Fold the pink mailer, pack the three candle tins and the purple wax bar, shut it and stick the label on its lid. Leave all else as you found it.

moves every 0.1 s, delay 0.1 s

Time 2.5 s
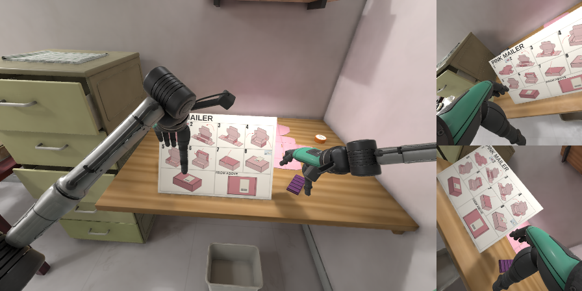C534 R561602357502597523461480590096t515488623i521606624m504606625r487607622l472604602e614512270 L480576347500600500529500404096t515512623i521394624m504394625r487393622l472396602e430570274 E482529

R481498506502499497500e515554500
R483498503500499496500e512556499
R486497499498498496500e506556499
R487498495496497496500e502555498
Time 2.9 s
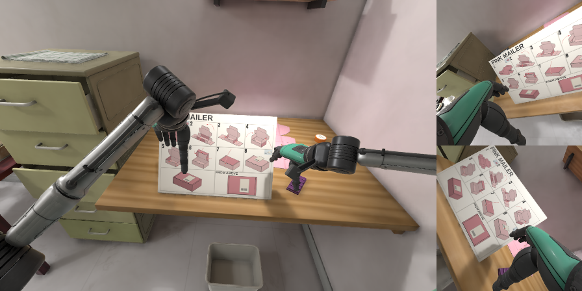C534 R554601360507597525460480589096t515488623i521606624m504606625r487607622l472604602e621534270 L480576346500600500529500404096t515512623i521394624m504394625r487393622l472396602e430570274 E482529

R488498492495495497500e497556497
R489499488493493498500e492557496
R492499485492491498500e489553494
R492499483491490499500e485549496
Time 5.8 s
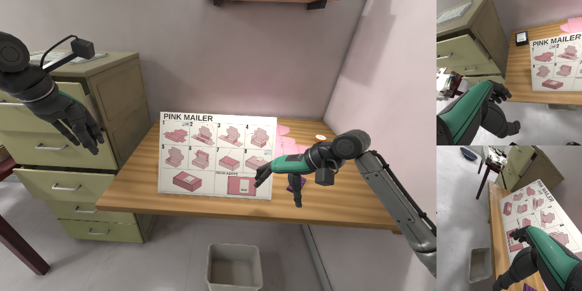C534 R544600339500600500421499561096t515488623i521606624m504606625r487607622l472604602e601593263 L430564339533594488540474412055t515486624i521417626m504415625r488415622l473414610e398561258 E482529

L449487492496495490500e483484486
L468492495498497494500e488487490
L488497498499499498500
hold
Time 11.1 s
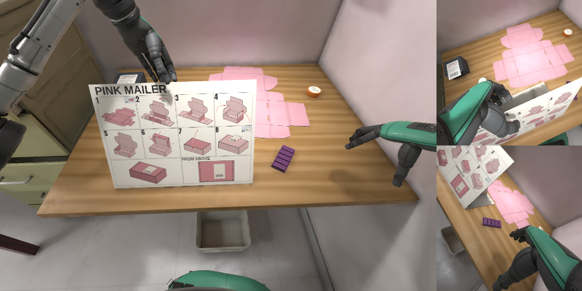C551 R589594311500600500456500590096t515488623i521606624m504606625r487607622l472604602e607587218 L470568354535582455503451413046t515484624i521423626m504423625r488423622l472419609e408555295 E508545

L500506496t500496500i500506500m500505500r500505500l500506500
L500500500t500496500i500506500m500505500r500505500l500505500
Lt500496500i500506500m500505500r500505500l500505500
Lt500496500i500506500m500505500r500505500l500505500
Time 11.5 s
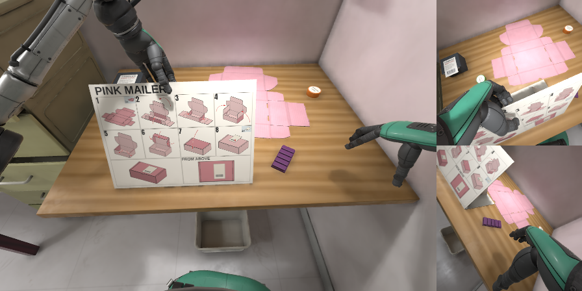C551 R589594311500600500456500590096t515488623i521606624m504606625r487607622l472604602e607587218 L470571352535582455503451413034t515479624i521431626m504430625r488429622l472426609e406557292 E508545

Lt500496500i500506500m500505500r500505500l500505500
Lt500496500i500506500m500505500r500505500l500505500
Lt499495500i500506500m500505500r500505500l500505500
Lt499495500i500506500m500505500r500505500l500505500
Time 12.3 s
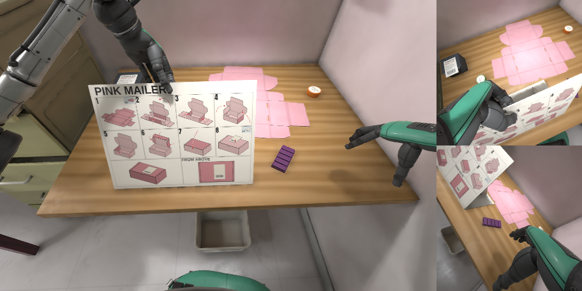C551 R589594310500600500456500590096t515488623i521606624m504606625r487607622l472604602e607587218 L470571351535583456503452412010t515468625i521444627m504442625r488442622l472439609e406557292 E508545

L500496493t500495500m500505500r500505500l500505500
L500497496501500500500t500495500m500505500r500505500l501505500
Lt500495500m500501500l501504500
Lt500497500m500501499l500503500
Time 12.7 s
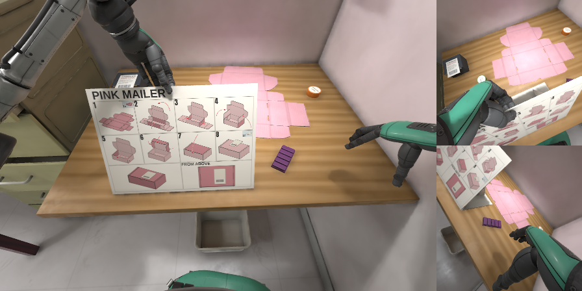C551 R589594311500600500456500590096t515488623i521606624m504606625r487607622l472604602e607587218 L470570350535584458503454411002t515463625i521445625m504447626r488448622l472445609e404558291 E508545

Lt501492497i500504499m500503498r500502499l500504500
L500498498501500500500t501484494i499508497m500505498r500503499
L500486487504500500500t502480491i499510496m500506497r501504498
L498473476507499500500t502481492l501502499
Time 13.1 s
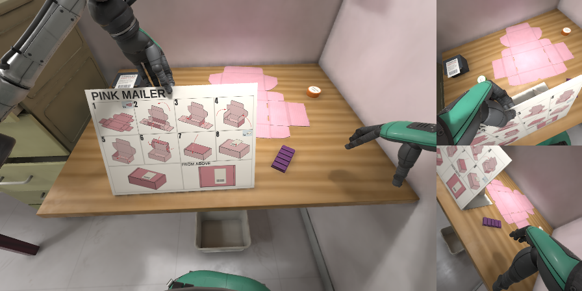C551 R589594310500600500456500590096t515488623i521606624m504606625r487607622l472604602e607587218 L470569349535584459503455411000t515461624i521447625m504448626r487448622l472449610e404558291 E508545

L487469473509494501500i500509497m501507497r501504498
L475472478509489501500r500503499
L464479486507484501500r500502499
L457486492505481501500i499510496
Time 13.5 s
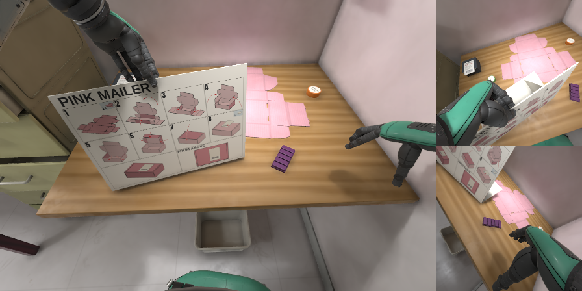C551 R589594311500600500456500590096t515488623i521606624m504606625r487607622l472604602e607587218 L465559340537589472511466407000t516461624i521447625m504448626r488450621l473450609e395555284 E508545

L454491495503480501500
L454493495502479500500e472479464
L454496495501479500500
L454498496500479500500t500482493r500499500
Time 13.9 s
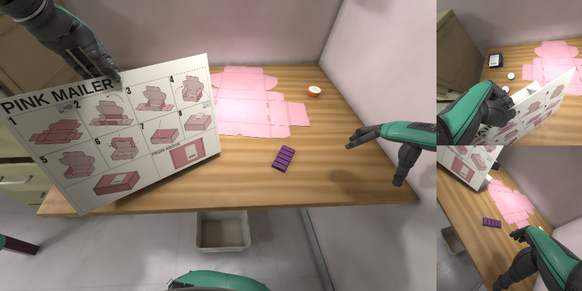C551 R589594310500600500456500590096t515488623i521606624m504606625r487607622l472604602e607587218 L445555338543590491541472413000t516460624i521447625m505449625r488451621l473450609e383548270 E508545

L454498496500479500500
L455499496500478501500
L456498494500478501500
L457498492500478500500
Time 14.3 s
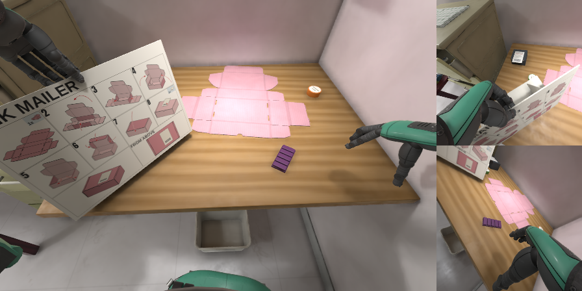C551 R589594310500600500456500590096t515488623i521606624m504606625r487607622l472604602e607587218 L428555338543590503563472428000t516461624i521447625m505448626r488449621l473450609e375531252 E508545

L456498491500478500500
L456499492500478500500
L457500492500478500500
L458501491499478499500
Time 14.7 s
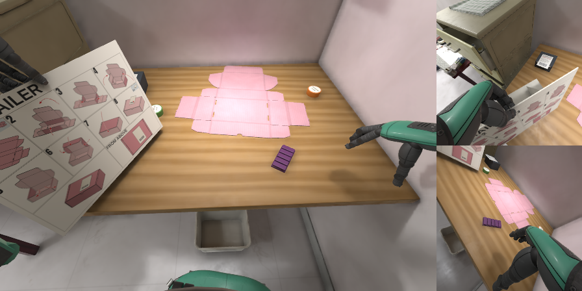C551 R589594310500600500456500590096t515488623i521606624m504606625r487607622l472604602e607587218 L407555335540590518584471455000t516461624i521447625m505449626r488450621l473450609e375514237 E508545

L459502490499478499500
L460502490500478499500
L460502490500478499500
L463501490499479499500
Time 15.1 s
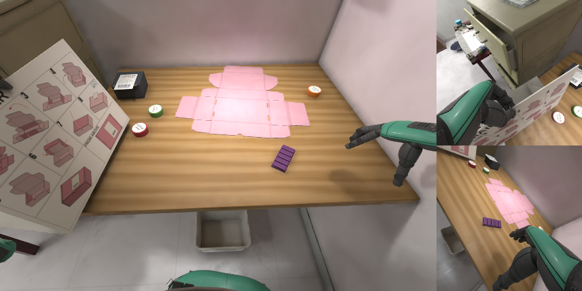C551 R589594310500600500456500590096t515488623i521606624m504606625r487607622l472604602e607587218 L389556331534589530594470484000t516461624i521447625m505448626r488449621l473450609e377509230 E508545

L477501494499487499500
L492500497
Lt500483493m500507496r500501499
hold
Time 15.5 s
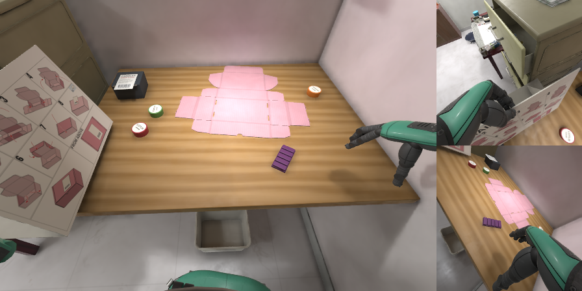C551 R589594310500600500456500590096t515488623i521606624m504606625r487607622l472604602e607587218 L381557329530589534595468499000t516461624i521447625m505448626r488449621l473450609e378507228 E508545

hold
L500499500
R493503506502497498500t500505501i500495501m500494500r500495500l500496502 L499501505
R479510517504491496500t500511501i500489501m500489500r500489500l500492504 L497503512500501499500
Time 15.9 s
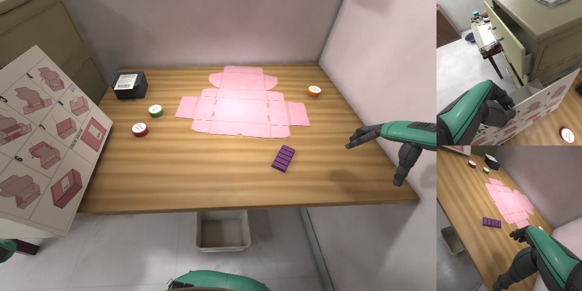C551 R589594310500600500456500590096t515488623i521606624m504606625r487607622l472604602e607587218 L381556329530589534595468499000t515461624i521447625m504449625r488449620l473450609e378507228 E508545

R469515525506487494500t500511501i500488501m500488500r500488500l500493504 L496505518500501498500
R466516528507486493500t500505501i500497500m500501500r500494500 L495506521501501497500
R466516527507485493500t500513501i500495501m500497500r500494500l501495502 L495506521501502497500
R466516527507485493500t500502500i500499500r500498500l500501500 L495505519501502498500
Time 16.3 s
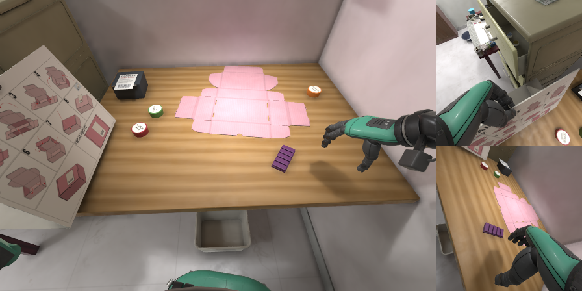C551 R577600321508599509440498580082t515499625i521595626m504598625r488595622l472596606e606587224 L380559337534588533594465497000t515461624i521447625m504449625r488450620l473450609e377511234 E508545

R466516527508485493500t500501499i500497500r500497500l500498501 L493507516501501497500
R466516527508485493500t500498499i500498499m500496500l500498501 L489510511501501495500
R466518526507486493500t500511500i500496500 L485512505501501494500
R468520525507486494500t501527498i500488500m500492499 L483512500501500493500
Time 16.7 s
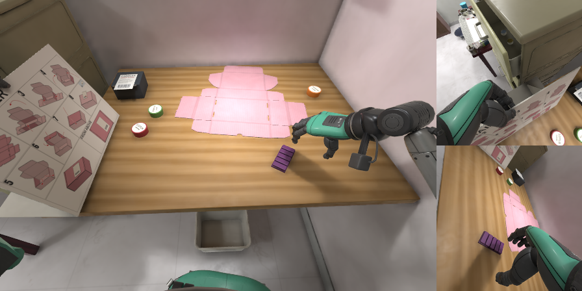C551 R565606332515597519425498567074t515503624i521591626m504593625r488591622l472594607e602589235 L377562343538586533592461495000t515461624i521447625m504448625r488449620l473450609e375517240 E508545

R475527520506489495500t500498500i500501500m500499500 L482512498501500493500
R485536512504493497500e485509501 L482511498500500492500
R493533504 L486509499500500494500
R498518500i500502500 L493504499
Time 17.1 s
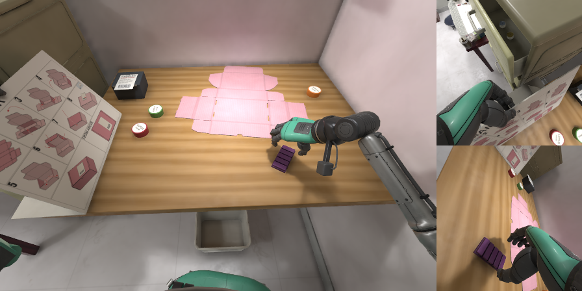C551 R554620341518594529416500554068t515507625i521589626m504590625r488591622l472593608e595592241 L369568343548581533587450494000t515461624i521447625m504449625r488449620l473450609e375518240 E508545

hold
R501500500
Lt499484494i499511495
hold
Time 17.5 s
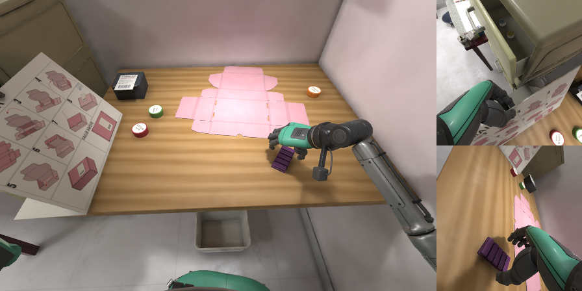C551 R554622341518594529416500554071t515504625i521590626m504590625r488591622l472593608e594594239 L368569343549580534586450494000t515461624i521447625m504449625r488450620l473450609e375518240 E508545

R500500500499500500500t500502500i500498500m500497500r500497500l500498501 Lt499487496i500508497m500506497
R501502501494500504500t500507500i500493500m500492500r500492500l500492501 Lt500496499i500502499m500502499
R502505501488500508500t500511500i500489500m500488500r500488500l500488501 Lt501500500i500499500m500499500r500499500
R503506502484500510500t500511500i500489500m500488500r500488500l500488500 L499496500t500501499i500498500m500498500r500498500l500498500
